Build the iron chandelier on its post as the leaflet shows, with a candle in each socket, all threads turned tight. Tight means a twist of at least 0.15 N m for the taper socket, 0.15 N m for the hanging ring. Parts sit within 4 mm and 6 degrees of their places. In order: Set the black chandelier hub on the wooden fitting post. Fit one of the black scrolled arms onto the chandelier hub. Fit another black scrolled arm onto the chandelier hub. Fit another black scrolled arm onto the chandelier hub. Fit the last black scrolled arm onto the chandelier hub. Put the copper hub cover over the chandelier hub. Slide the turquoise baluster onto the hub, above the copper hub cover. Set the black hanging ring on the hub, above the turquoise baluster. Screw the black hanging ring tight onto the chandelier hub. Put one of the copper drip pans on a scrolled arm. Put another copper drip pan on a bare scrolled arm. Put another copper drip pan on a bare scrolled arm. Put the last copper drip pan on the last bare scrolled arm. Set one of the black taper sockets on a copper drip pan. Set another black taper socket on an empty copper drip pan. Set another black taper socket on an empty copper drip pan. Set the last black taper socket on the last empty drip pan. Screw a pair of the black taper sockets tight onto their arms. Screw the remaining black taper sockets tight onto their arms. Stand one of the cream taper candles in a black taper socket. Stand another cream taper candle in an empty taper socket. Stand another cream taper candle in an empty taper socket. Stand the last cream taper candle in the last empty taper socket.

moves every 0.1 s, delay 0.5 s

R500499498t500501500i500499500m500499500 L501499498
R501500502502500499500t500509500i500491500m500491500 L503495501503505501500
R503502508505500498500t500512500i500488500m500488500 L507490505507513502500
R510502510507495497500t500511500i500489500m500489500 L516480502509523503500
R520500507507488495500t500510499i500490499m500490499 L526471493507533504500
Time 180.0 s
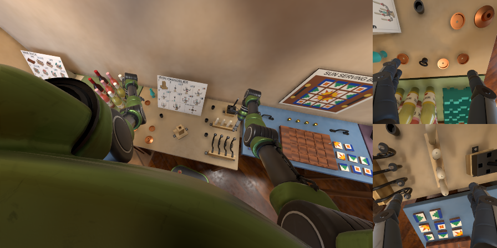C565 R594711350500600500538500592126t500425646i512574647m488574647e577625288 L402711383500600500462500408126t500575645i512426647m488426647e436636319

R528497501504477492500t500503500i500498500m500498500 L534465480503540503500
R532495495501467489500t500513501i500491501m500491501 L539462469498544502500
R531494489499460487500t500502500i500499500m500499500 L540463462494544501500
R528493484497456485500t500511501i500491501m500491501 L539466460492544500500
R526493482497454485500t500498499i500502499m500502499 L536469463493545499500
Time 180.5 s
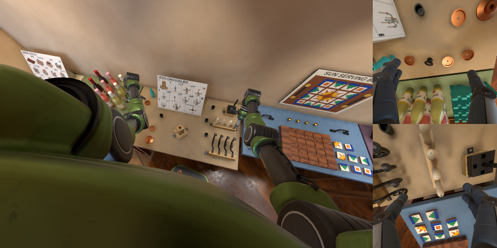C565 R597712353503600506533494594104t500438646i512560647m488560647e577625288 L406706384499600508443506418126t500575645i512426647m488426647e441642311

R525493483499454484500t500497499i500501499m500501499 L533471469496546499500
R525494485502454485500 L531471474498547499500
R526494486505453486500 L531471477499547499500
R528494486507454487500 L532469477499546499500
R530494486509455488500 L534468476499545499500
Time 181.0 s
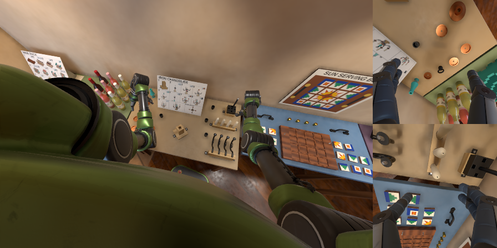C565 R609710351515598511479492597087t500448646i512553648m488553648e573634281 L422692372501600503406502466126t500575645i512426647m488426647e450652291

R529494487509460490500 L532469477500538499500
R528495488509468492500 L528473479500530499500
R521496491507478495500 L520480485500519499500
R512497495504488497500 L511489492
R505498498 L505495497500504500500
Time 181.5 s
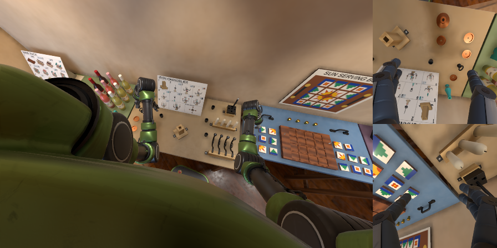C565 R620708347520593530423496564095t500443645i512556646m488556646e568647259 L435680362503600499405503531126t500575645i512426647m488426647e453655277

L501499499
hold
hold
hold
hold
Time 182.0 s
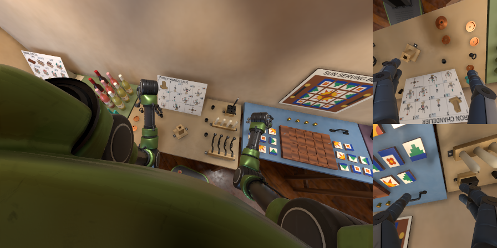C565 R627706344515589542407498537095t500443645i512556646m488556646e567652249 L443673357503600498417503556126t500575645i512426647m488426647e454656272

R499499498 L500499498
R499499498 L500499497
hold
R500499498 L499499498
hold
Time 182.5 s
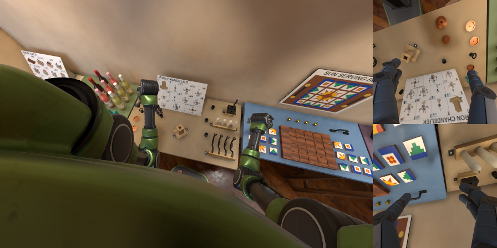C565 R628706344515589542407498537095t500443645i512556646m488556646e567652248 L443673357503600498417503556126t500575645i512426647m488426647e454656271

hold
L500499499
B500501502
B499508513
B498518530
R496498500 B497526544
B497529548
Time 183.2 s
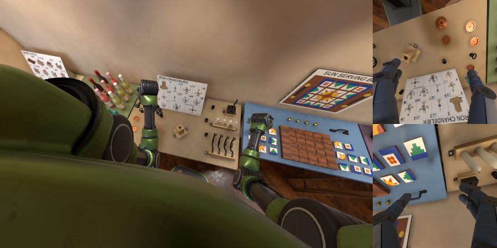C565 R628706344515589542407498537095t500443645i512556646m488556646e567652248 L443673356503600498417503556126t500575645i512426647m488426647e454656271

B497525541
B498515525
L505497496500500500500 B503505509
B513499500
B525498499
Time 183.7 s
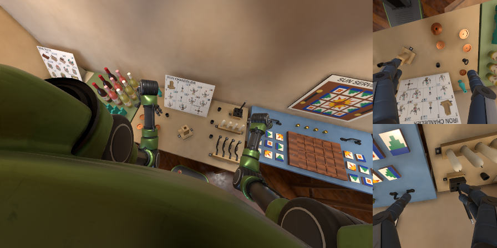C565 R626707344514589543407497537095t500443645i512556646m488556646e563652250 L442672357502600498417503556126t500575645i512426647m488426647e449656271

B536499500
B541500500
B541501500
B535501500
B524500500
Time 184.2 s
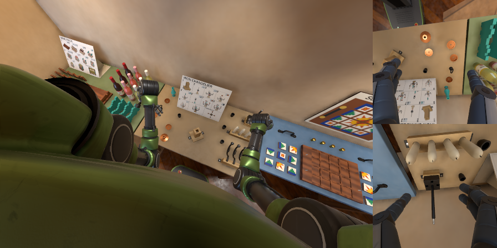C565 R629706345515589543407498537095t500443645i512556646m488556646e570652252 L445672357503600499417504556126t500575645i512426647m488426647e457656275

B510500500
hold
hold
hold
hold
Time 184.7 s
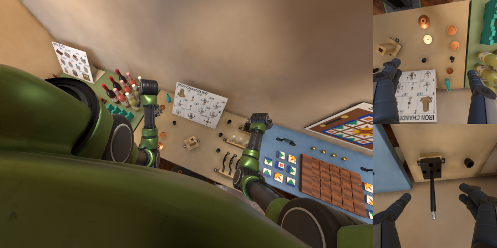C566 R627707342515590542407498537095t500443645i512556646m488556646e567652244 L443673355503600497417504556126t500575645i512426647m488426647e454655268

hold
hold
hold
hold
hold
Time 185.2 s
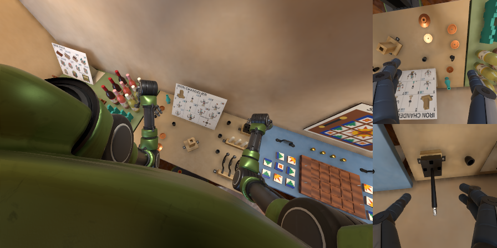C565 R628706345515589543407498537095t500443645i512556646m488556646e568652250 L443672357503600498417504556126t500575645i512426647m488426647e454656273

hold
hold
hold
hold
R500509499
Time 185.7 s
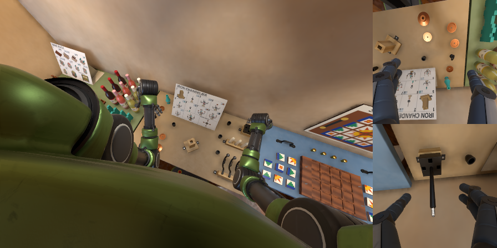C565 R627706343515589542407498537095t500443645i512556646m488556646e567652247 L443672356503600498417504556126t500575645i512426647m488426647e454656270

R500520498
R500534497
R501543498
R501547499
R501546499
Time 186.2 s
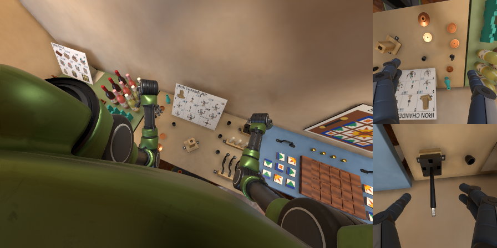C565 R628706344515589542407498537095t500443645i512556646m488556646e567652247 L443673357503600498417504556126t500575645i512426647m488426647e454656271

R500539499
R500530498
R500518498
hold
hold
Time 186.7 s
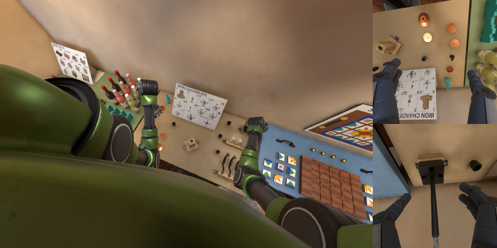C565 R628722344515589542407498537095t500443645i512556646m488556646e569651251 L443672357503600498417504556126t500575645i512426647m488426647e454656271

hold
hold
hold
hold
hold
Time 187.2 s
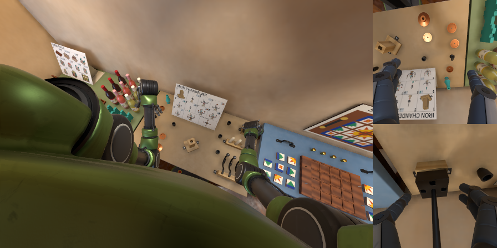C565 R628732343515589542407498537095t500443645i512556646m488556646e570650253 L443672356503600498417504556126t500575645i512426647m488426647e454656271

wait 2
R503506502
R506512505501500499500
R507518508
R506520508
R505519509
R503517507
R501511504
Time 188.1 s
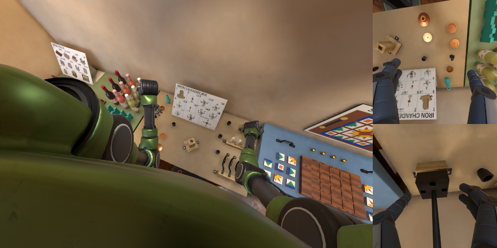C565 R629733344515589542407498537095t500443645i512556646m488556646e571649255 L443672357503600498417504556126t500575645i512426647m488426647e454656271

R500505501
hold
hold
hold
hold
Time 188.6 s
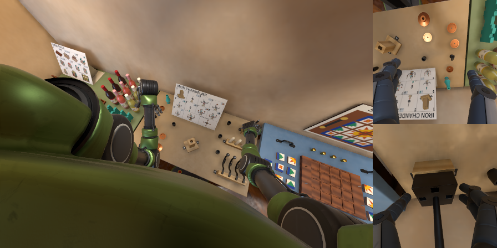C565 R631741348516589543407498537095t500443645i512556646m488556646e575644264 L443672356503600498417504556126t500575645i512426647m488426647e454656271

Rt500506500i500494500m500494500
hold
hold
Rt500506500i500494500m500494500
Rt500506500i500494500m500494500
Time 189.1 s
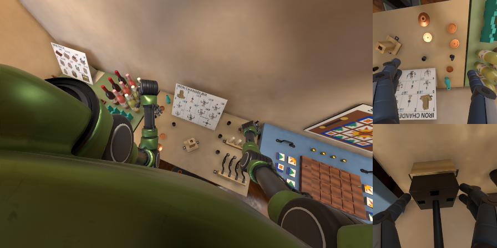C565 R631742348516589543407498537095t500443645i512556646m488556646e576643265 L443672356503600498417504556126t500575645i512426647m488426647e454656271

hold
Rt500505500i500495500m500495500
Rt500505500i500495500m500495500
Rt500505500i500495500m500495500
Rt500505500i500499500m500499500
